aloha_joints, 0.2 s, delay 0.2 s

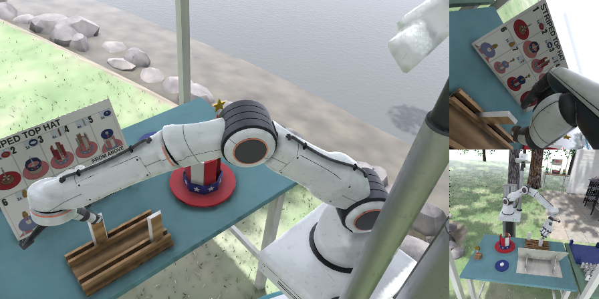R joints -55 46 71 -73 83 46, 569 444 976, -2 -46 -89, 100 -5 1, 24, tips 21 35 176, 22 98 178, 9 62 106, -14 57 94, -30 56 85. Torso joints 573. Base. Camera -168 661 1857, 53 -51 -68, -66 -75 4
[-0.965, 0.809, 1.244, -1.268, 1.455, 0.799, 0.18, 0.021, 0.035, 0.176, 0.022, 0.098, 0.178, 0.009, 0.062, 0.106, -0.014, 0.057, 0.094, -0.030, 0.056, 0.085, 0.573, 0.000, 0.000, 0.000]

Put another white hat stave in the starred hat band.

[-0.962, 0.831, 1.271, -1.253, 1.397, 0.846, 0.11, 0.021, 0.040, 0.176, 0.021, 0.091, 0.178, 0.008, 0.062, 0.105, -0.014, 0.057, 0.094, -0.030, 0.056, 0.084, 0.573, 0.000, 0.000, 0.000]
